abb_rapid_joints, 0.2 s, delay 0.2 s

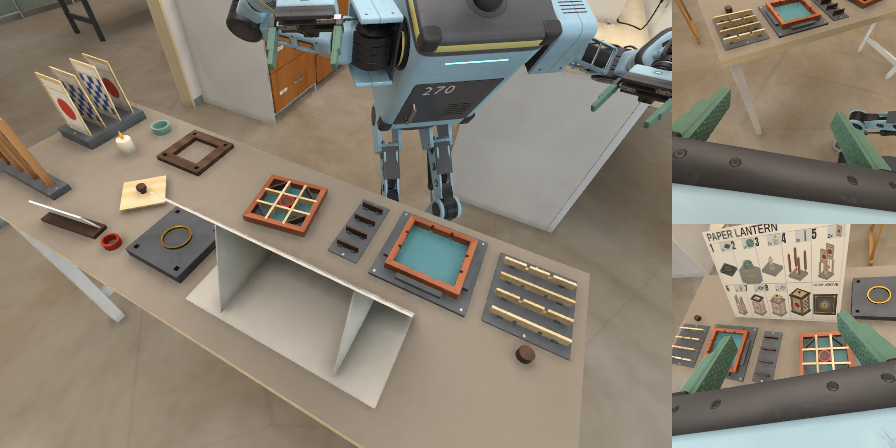R joints 116 117 -32 142 -84 81 53, 322 -451 346, 78 -22 -58, -33 -94 -9, 110. L joints 9 66 46 134 -60 70 -44, 369 297 199, 36 -78 -52, -93 -32 -17, 110. Torso joints 337. Base. Camera 971 -506 623, -65 12 -75, 17 98 1
T_ROB_R: MoveAbsJ [116.3,117.1,-31.8,142.3,-84.0,81.0,53.1], vmax, fine, tool0;
T_ROB_R: g_MoveTo 110.0;
T_ROB_L: MoveAbsJ [9.2,65.6,45.8,134.5,-60.4,70.3,-43.7], vmax, fine, tool0;
T_ROB_L: g_MoveTo 110.0;
Set_torso [337.5];
Set_base [0.0,0.0,0.0];

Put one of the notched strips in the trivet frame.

T_ROB_R: MoveAbsJ [111.6,110.8,-38.1,140.2,-92.1,74.3,51.0], vmax, fine, tool0;
T_ROB_R: g_MoveTo 66.0;
